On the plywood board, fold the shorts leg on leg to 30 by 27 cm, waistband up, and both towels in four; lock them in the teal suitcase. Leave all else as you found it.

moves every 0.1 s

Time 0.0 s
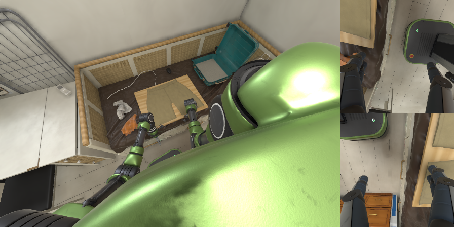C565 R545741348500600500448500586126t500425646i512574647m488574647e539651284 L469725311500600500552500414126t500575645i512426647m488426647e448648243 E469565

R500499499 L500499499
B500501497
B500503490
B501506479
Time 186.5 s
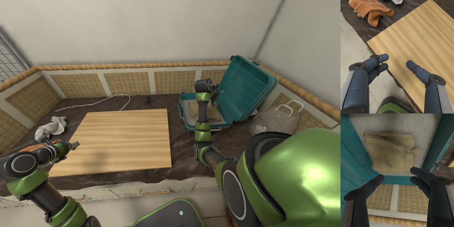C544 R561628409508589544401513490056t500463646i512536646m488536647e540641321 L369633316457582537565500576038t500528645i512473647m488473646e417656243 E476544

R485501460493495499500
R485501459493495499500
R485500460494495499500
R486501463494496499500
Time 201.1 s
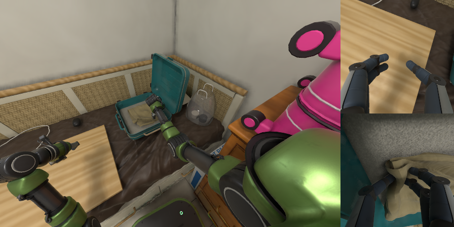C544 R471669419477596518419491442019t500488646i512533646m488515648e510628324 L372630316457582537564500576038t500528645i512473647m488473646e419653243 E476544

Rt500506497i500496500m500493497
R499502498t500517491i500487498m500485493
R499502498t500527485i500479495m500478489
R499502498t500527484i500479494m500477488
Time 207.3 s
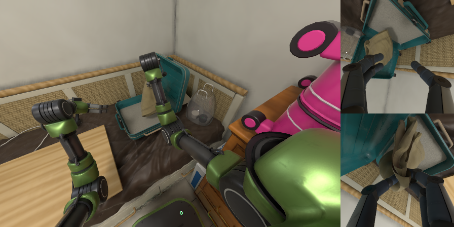C545 R465593417482592534485531406002t500497642i512520644m488514648e500613333 L402600366535561571408509538059t500539645i512463647m488463646e416636276 E476544

R502486499502495499500 L516493522492513525500
R501487499502495499500 L515494521493511523500
L511495515495508517500
R501494499
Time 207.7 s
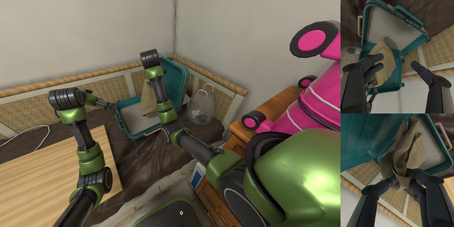C545 R465589417481592535490533406002t500498642i512520644m488514648e500612334 L406599373526575561415488551059t500539645i512463647m488463646e420630284 E476544

hold
hold
R500498499 L500499499
hold
hold
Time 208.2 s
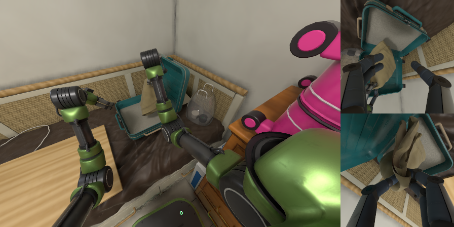C545 R465589417481592535490534406002t500498642i512520644m488514648e500611335 L406598374525576561415487551059t500539645i512463647m488463646e421630285 E476544

hold
hold
hold
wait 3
R500498495500498500500 L501498501500502500500t500502500i500498500m500498500
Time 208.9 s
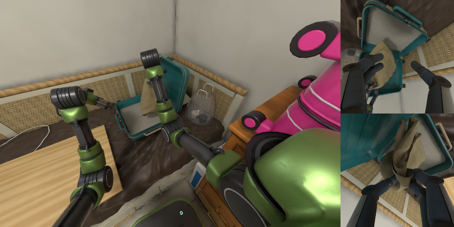C545 R465589417481592535490534406002t500498642i512520644m488514648e500611335 L406598374525576561415487551059t500539645i512463647m488463646e421630284 E476544

R500497491500496500500 L502496503500505500500t500510500i500490500m500490500
R500497487500495500500 L503494506500507500500t500518500i500482500m500482500
R500496485501494500500 L504493507501509500500
R499496483500493500500 L504492508501510500500
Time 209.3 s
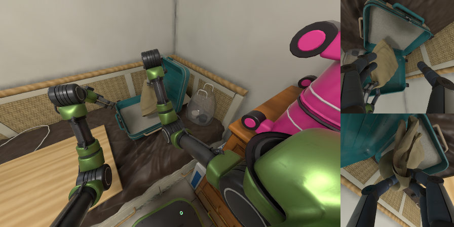C545 R465589413480592534495534406002t500498642i512520644m488514648e500613334 L408597376530575559419487558091t500555646i512447647m488447647e420628286 E476544

R499495482500492500500 L505493508501511500500t500503500
R498495480500492500500 L505492509501511500500
R499495479500492500500 L506491510501512500500
R499495478500491500500 L506491510501513500500
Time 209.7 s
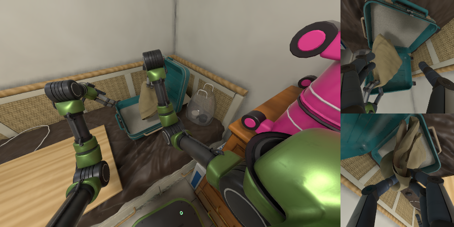C545 R464587407477592532504534406002t500498642i512520644m488514648e501615333 L409595379537575555427486567095t500557646i512445647m488445646e418625288 E476544

R499495478500490500500 L506491511501514501500
R499495477500490500500 L506490511501514501500
R499495476500490501500 L506490512501514500500
R499495476500490501500 L506489512501514500500
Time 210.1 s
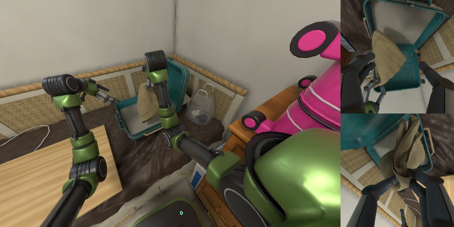C545 R464586400474592529514534407002t500498642i512520644m488514648e501616332 L411592383544575549439485578095t500557646i512445647m488445646e415621290 E476544

R498495476500490500500 L506490512501514500500
R498494476500490500500 L507490511501514500500
R498494476500490500500 L507491511500514500500
R499495477500490500500 L506490511500514500500
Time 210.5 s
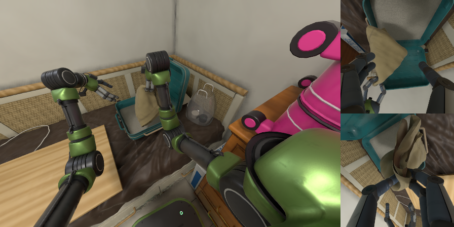C545 R463585393470592527524534409002t500498642i512520644m488514648e501618331 L414589387551575541452485586095t500557646i512445647m488445646e413615294 E476544

R499495478500490500500 L506491511501513500500
R499495479499491500500 L505491510501513500500
R499495480499491500500 L505491510501512500500
R499496482500492500500m500472486 L505492509501511500500
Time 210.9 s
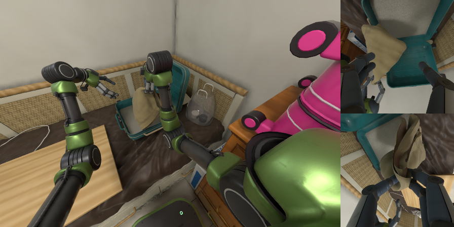C545 R462584386468592523533533412002t500498642i512520644m488514648e502618330 L415587390557575534465485592095t500557646i512445647m488445646e411609297 E476544

R500496483500493500500 L505492508501510500500
R500496485500494501500 L505494507501509500500
R500496486500494501500 L504494506501507500500
L503496504500505500500
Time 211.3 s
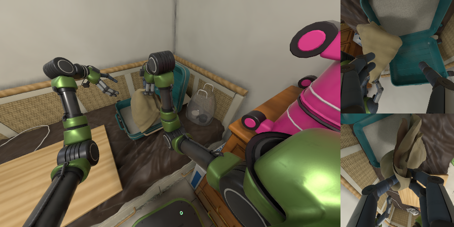C545 R462583382466592521539534414002t500498642i512520644m488514648e502619330 L417585393560575529474484595095t500557646i512445647m488445646e410604299 E476544

R500498494
hold
hold
hold
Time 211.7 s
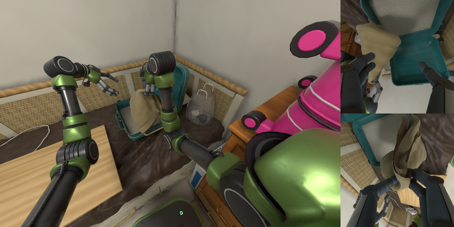C545 R462583381466592520540534415002t500498642i512520644m488514648e502619330 L417585393560575528476485596095t500557646i512445647m488445646e410602299 E476544

hold
hold
hold
L500499498
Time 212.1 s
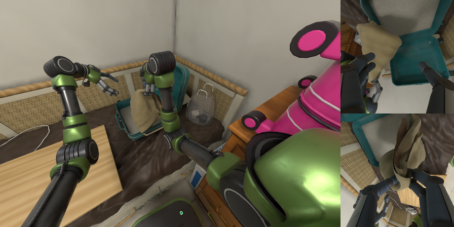C545 R462583381466592520540534415002t500498642i512520644m488514648e502619330 L417585393560575528476484596095t500557646i512445647m488445646e410602299 E476544

hold
hold
hold
hold
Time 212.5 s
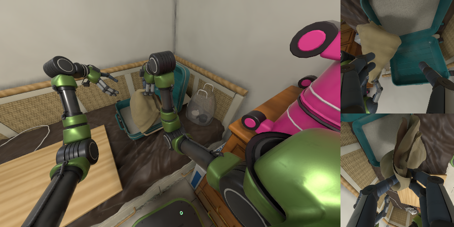C545 R462583381466592520540534415002t500498642i512520644m488514648e502619330 L417585393560575528475484596095t500557646i512445647m488445646e410602299 E476544

hold
hold
hold
hold
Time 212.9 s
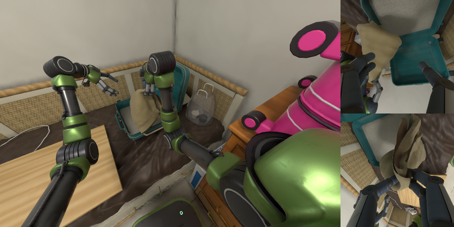C545 R462583381466592520540534415002t500498642i512520644m488514648e502619330 L417585393560575528475484596095t500557646i512445647m488445646e410602299 E476544

hold
hold
hold
hold
hold
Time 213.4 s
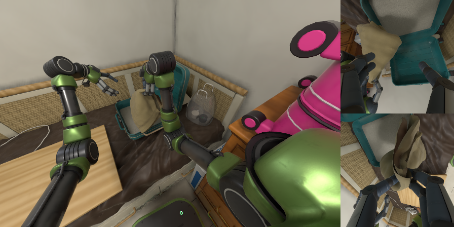C545 R462583381466592520540534415002t500498642i512520644m488514648e502619330 L417585393560575528475484596095t500557646i512445647m488445646e410602299 E476544

hold
hold
hold
hold
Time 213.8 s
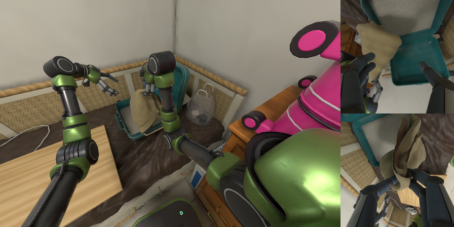C545 R462583381466592520540534415002t500498642i512520644m488514648e502619330 L417585393560575528475484596095t500557646i512445647m488445646e410602299 E476544

hold
hold
hold
R498498497500499500500 L498500496500501500500
R496498494500498500500 L496500492
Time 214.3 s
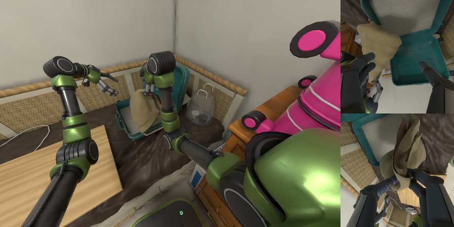C545 R462583381466592520540534415002t500498642i512520644m488514648e502619330 L417585393560575527476484596095t500557646i512445647m488445646e410602299 E476544

R493498491500497500500t500521487 L493501489499502499500
R492499488500496500500 L491502487499503498500
R491499487500496500500 L490502486499504498500
R490499486500495500500 L488503484499504498500
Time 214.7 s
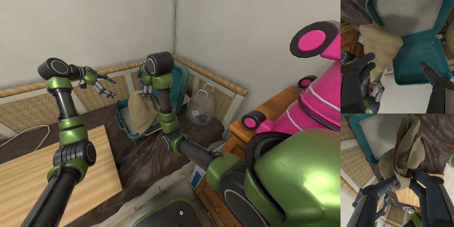C545 R459583377465592519544534417002t500498642i512520644m488514648e500619329 L414586389563574525479486597095t500557646i512445647m488445646e408603298 E476544

R489498485500495500500 L487502483498504498500
R488498484500494500500 L487503482498504498500
R488498484500494500500 L487502481498504498500
R487498483500494500500 L486503481498504498500
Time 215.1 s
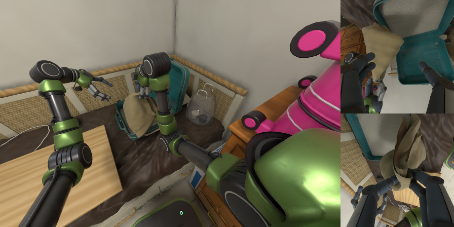C545 R455583373464592516549533419002t500498642i512520644m488514648e498620328 L410587383565573521482488598095t500557646i512445647m488445646e404605296 E476544

R487498483500494500500 L485503480498504497500
R487499482500494500500 L485503480498505497500
R487499482500494500500m500471486 L485503480498505497500
R487499482500494500500i500486495 L485503480498505498500
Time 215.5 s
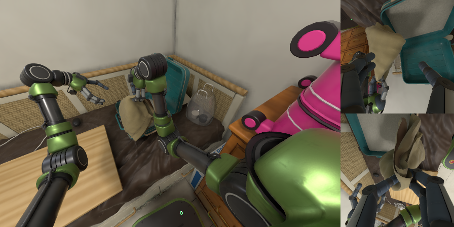C545 R451583367464592514554533423002t500498642i512520644m488514648e496620325 L405588377568571516487491599095t500557646i512445647m488445646e400606293 E476544

R487498482500494501500 L485503480498504498500
R487498482500494501500 L485503480498504497500
R487498483500494501500 L485503480498504497500
R488498484500494500500 L487503481498505497500
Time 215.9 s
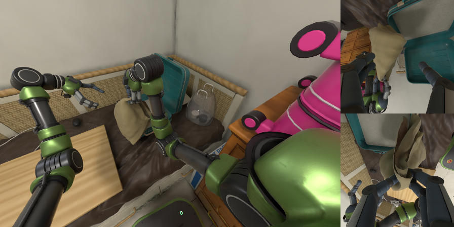C545 R446583362462592512559533426002t500498642i512520644m488514648e493620323 L400589371571569511491493599095t500557646i512445647m488445646e397607291 E476544

R488499485500494500500 L487503482498504498500
R489499485500495500500 L488503483498504498500
R490499486500495500500 L489502484498504498500
R491498487500495500500 L490502485
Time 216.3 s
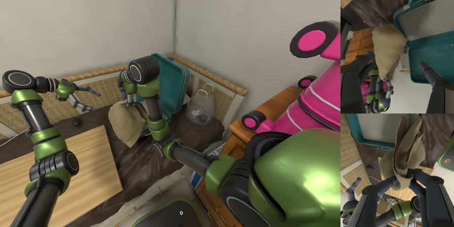C545 R442583357462592510563533430002t500498642i512520644m488514648e491620321 L396590365573568506496496600095t500557646i512445647m488445646e393607289 E476544

R492498489500496500500 L491501487499503499500
R494498490500496500500 L492501489499503499500
R496499493 L495500492
L498500495
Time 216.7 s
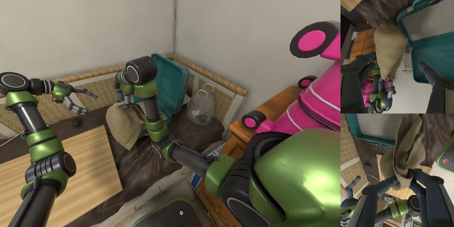C545 R440583354462592508566533432002t500498642i512520644m488514648e489620320 L393591362574567503498497600095t500557646i512445647m488445646e391607287 E476544

hold
R501498499500500501500
hold
hold
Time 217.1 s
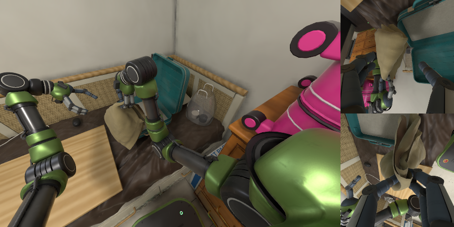C545 R440583354462592508566533432002t500498642i512520644m488514648e489620320 L393591362574567503499497600095t500557646i512445647m488445646e391607287 E476544

hold
hold
L502499500
hold
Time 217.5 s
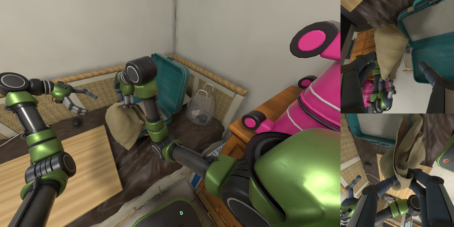C545 R440583354462592508566533432002t500498642i512520644m488514648e489620320 L393591362574567503499497600095t500557646i512445647m488445646e391607287 E476544

hold
hold
hold
hold
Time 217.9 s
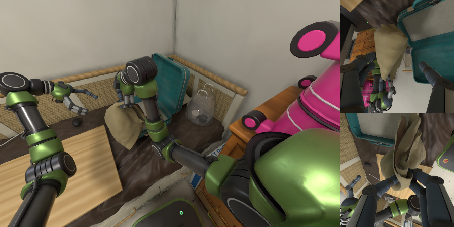C545 R440583354462592508566533432002t500498642i512520644m488514648e489620320 L393591362574567503499497600095t500557646i512445647m488445646e391607287 E476544

hold
hold
hold
hold
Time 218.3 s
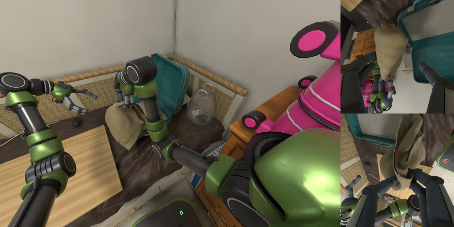C545 R440583354462592508566533432002t500498642i512520644m488514648e489620320 L393591362574567503499497600095t500557646i512445647m488445646e391607287 E476544

hold
hold
hold
hold
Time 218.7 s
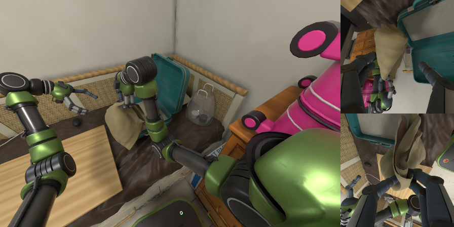C545 R440583354462592508566533432002t500498642i512520644m488514648e489620320 L393591362574567503499497600095t500557646i512445647m488445646e391607287 E476544

hold
hold
hold
hold
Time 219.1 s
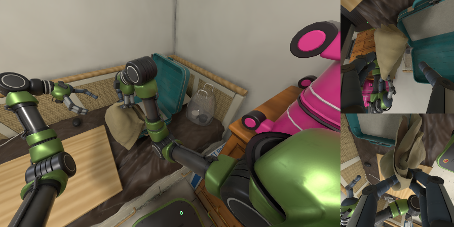C545 R440583354462592508566533432002t500498642i512520644m488514648e489620320 L393591362574567503499497600095t500557646i512445647m488445646e391607287 E476544

hold
hold
hold
L505502499t500504500i500496500m500496500
L508506499499501500500
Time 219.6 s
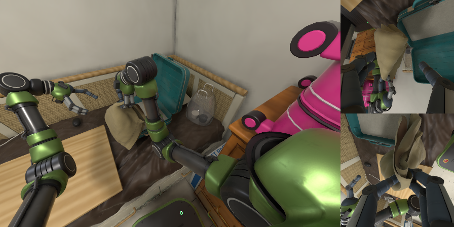C545 R440583354462592508566533432002t500498642i512520644m488514648e489620320 L394591362574567503499497600098t500558646i512443647m488443646e391607287 E476544

L512510499
L514512499499502500500i500498500
L515514499
L517516499500502499500
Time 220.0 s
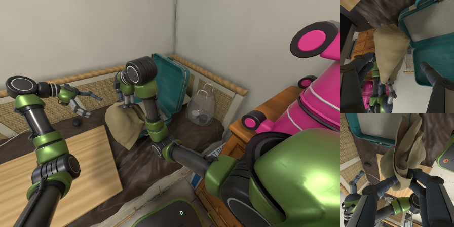C545 R440583354462592508566533432002t500498642i512520644m488514648e489620320 L397595362574567501500498600102t500560646i512441647m488441646e394610287 E476544

L518517500499502499500
L519519500499503499500
L519518500499503500500
L519519499499503500500
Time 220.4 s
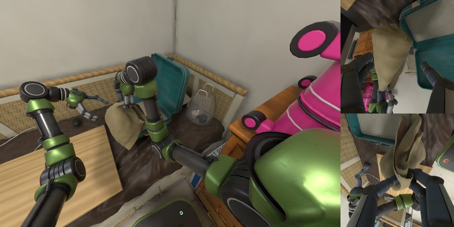C545 R440583354462592508566533432002t500498642i512520644m488514648e489620320 L403602362575566498503499600102t500560646i512441647m488441646e397615286 E476544

L519518499
L519518499499502499500
L518517499499502499500
L516515499
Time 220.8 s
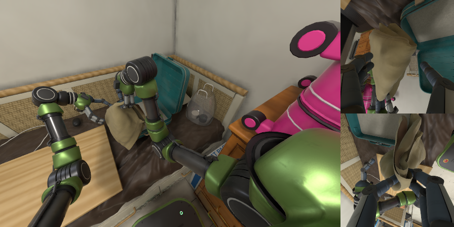C545 R440583354462592508566533432002t500498642i512520644m488514648e489620320 L409608362575566496506500600102t500560646i512441647m488441646e401619285 E476544

L515513499500502500500
L512511499500502500500
L509507499
hold
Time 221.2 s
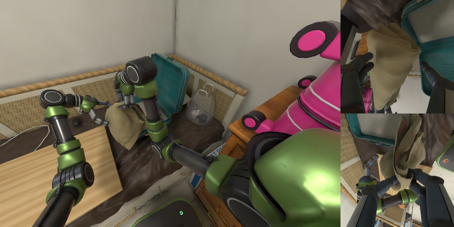C545 R440583354462592508566533432002t500498642i512520644m488514648e489620320 L412611362575565494507500600102t500560646i512441647m488441646e404622284 E476544

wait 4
Lt500496500i500504500m500506500
L501500499
Lt500496500i500504500
Lt500496500i500504500m500506500
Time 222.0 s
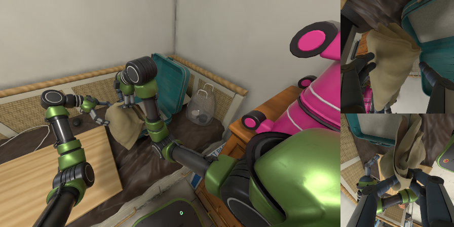C545 R440583354462592508566533432002t500498642i512520644m488514648e489620320 L413611362575565494508500600095t500557646i512444647m488446646e404622284 E476544

Lt500496500i500504500m500506500
Lt500495500i500504500m500506500
Lt500495500i500505500m500506500
Lt500495500i500505500m500506500
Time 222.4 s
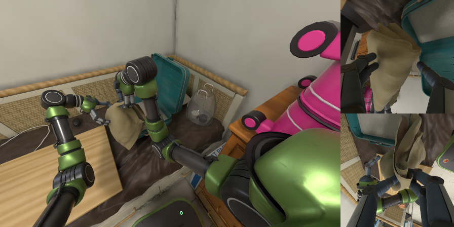C545 R440583354462592508566533432002t500498642i512520644m488514648e489620320 L413612362575565494508500600084t500552646i512449647m488453646e404622284 E476544

Lt500495500i500505500m500505500
Lt500495500i500505500m500505500
Lt500495500i500505500m500505500
Lt500495500i500505500m500505500
